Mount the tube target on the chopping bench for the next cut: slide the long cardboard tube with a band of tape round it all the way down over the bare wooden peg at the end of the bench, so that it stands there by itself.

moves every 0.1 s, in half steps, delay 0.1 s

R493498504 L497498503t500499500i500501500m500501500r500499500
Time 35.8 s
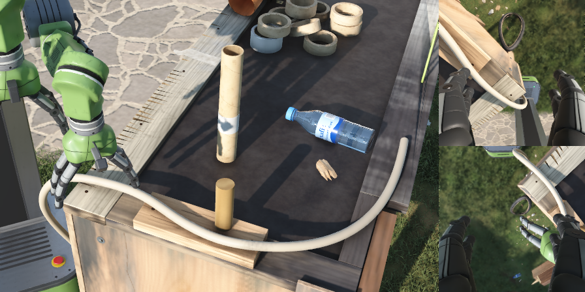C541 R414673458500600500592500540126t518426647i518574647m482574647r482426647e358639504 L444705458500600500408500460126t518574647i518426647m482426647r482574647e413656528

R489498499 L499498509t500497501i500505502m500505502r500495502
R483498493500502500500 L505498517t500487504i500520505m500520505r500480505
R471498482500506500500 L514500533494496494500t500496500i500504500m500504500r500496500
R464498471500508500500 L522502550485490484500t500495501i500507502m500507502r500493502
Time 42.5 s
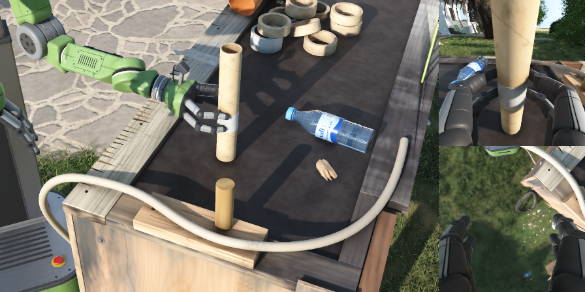C541 R403673446500600500595500531126t518426647i518574647m482574647r482426647e352639497 L507709524592514463463500407040t518529646i518473646m482473646r482529646e387706593

L497414490
L497404482498500501500
L496400468496500499500
L495404456
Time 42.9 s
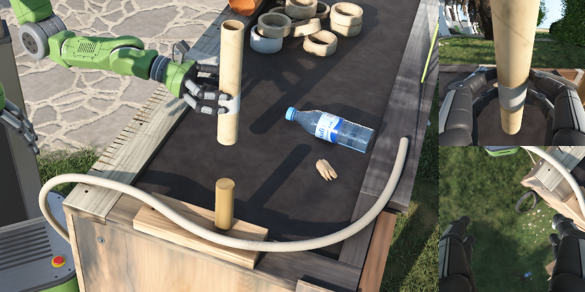C541 R403673446500600500595500531126t518426647i518574647m482574647r482426647e352639497 L507691521592514463463499407040t518529646i518473646m482473646r482529646e392704589

L494418441497500499500
L492430427496500499500
L491446415
L490458407497500499500
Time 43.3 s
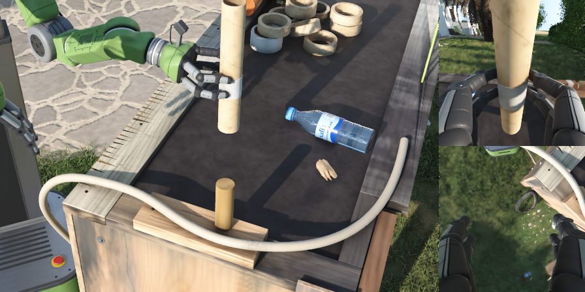C541 R403673446500600500595500531126t518426647i518574647m482574647r482426647e352639498 L507675507592512463463497407040t518529646i518473646m482473646r482529646e400700578

L491472402497502499500
L490484400496502499500
L490492400
L489498403496500501500
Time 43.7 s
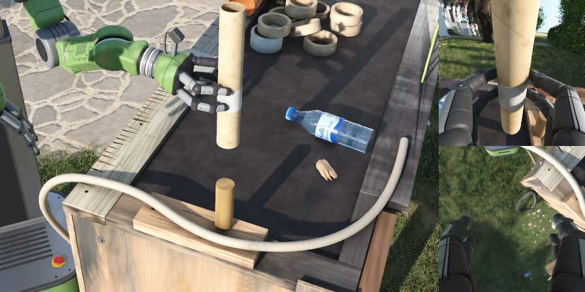C541 R403674446500600500595500531126t518426647i518574647m482574647r482426647e352639498 L506671485592511463463495407040t518529646i518473646m482473646r482529646e406694564

L491498415
L491498430497502499500
L492498452
L494502473
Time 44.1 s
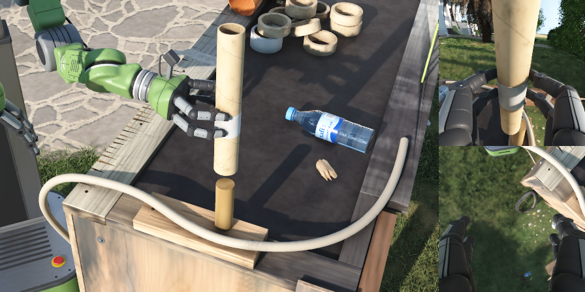C541 R403674446500600500595500531126t518426647i518574647m482574647r482426647e352639498 L504671468592510463463493407040t518529646i518473646m482473646r482529646e409689554

L496498489
hold
hold
hold
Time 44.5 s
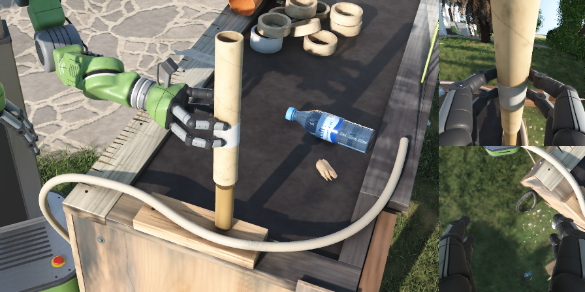C541 R403673446500600500595500531126t518426647i518574647m482574647r482426647e352639498 L504671465592510462463493407040t518529646i518473646m482473646r482529646e409688553

hold
L496504501
L498510501501500502500
L498516501
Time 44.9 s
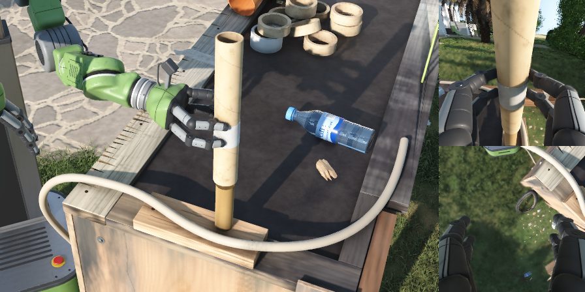C541 R403673446500600500595500531126t518426647i518574647m482574647r482426647e352639498 L504673465592511462463493407040t518529646i518473646m482473646r482529646e409688553

L498520501
L498528501
L497536499
L497550497
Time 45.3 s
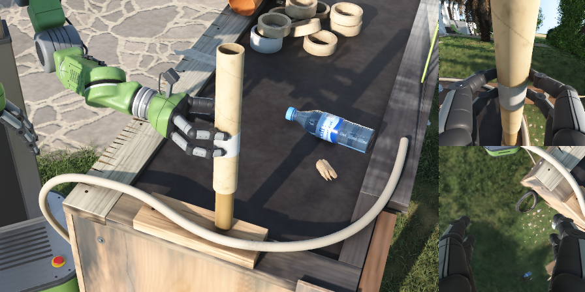C541 R403673446500600500595500531126t518426647i518574647m482574647r482426647e352639498 L505679465592511462463493407040t518529646i518473646m482473646r482529646e408690554

L496564495
L497572497
L497568497
L497556497
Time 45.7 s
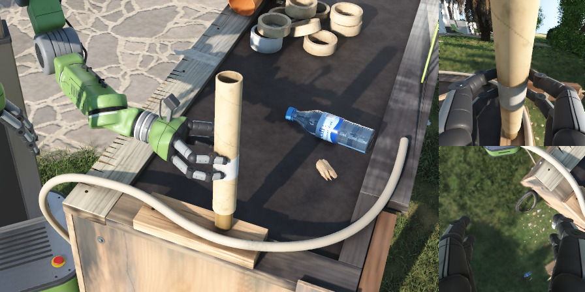C541 R403673446500600500595500531126t518426647i518574647m482574647r482426647e352639498 L505694463592511462463493407040t518529646i518473646m482473646r482529646e408691554

L497544497
L497528499
L496516501
hold
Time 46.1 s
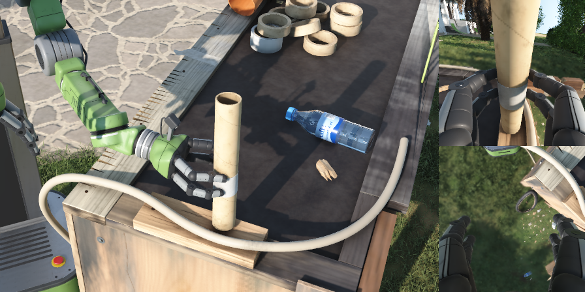C541 R403673446500600500595500531126t518426647i518574647m482574647r482426647e352639498 L505702463592511462463493407040t518529646i518473646m482473646r482529646e408692554

hold
Lt500489497i500514496m500515496r500486496
Lt500496499i500505499m500505499r500495499
Lt500501500i500499500m500499500r500501500
Lt500501500i500499500m500499500r500501500
L498498501t500502500i500499500m500499500r500502500
Lt500502500i500498500m500498500r500502500
Lt500505500i500494500m500494500r500505500
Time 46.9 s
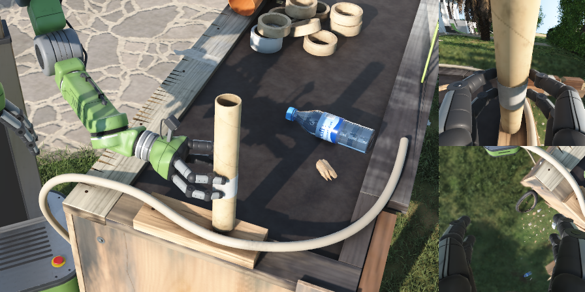C541 R403673446500600500595500531126t518426647i518574647m482574647r482426647e352639498 L505702463592511462463493407045t518532647i518471646m482470646r482532646e408691553

L497498503t500505500i500493500m500493500r500505500
Lr500503500
hold
L494496502t500502500i500497500m500497500r500502500
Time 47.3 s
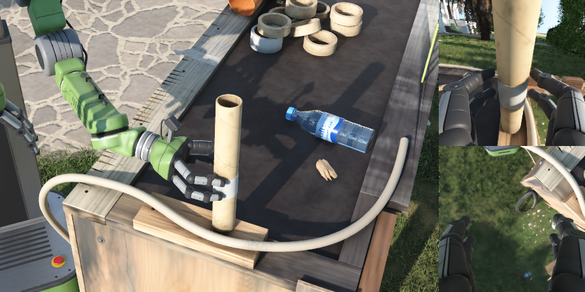C541 R403673446500600500595500531126t518426647i518574647m482574647r482426647e352639498 L505702463592511462463493407056t518536647i518464646m482464646r482536646e408692554

L487494506t500503500i500496500m500497500r500503500
L474494512
L452490521t500504500i500495500m500496500r500505500
L433488527t500502500i500498500m500497500r500503500
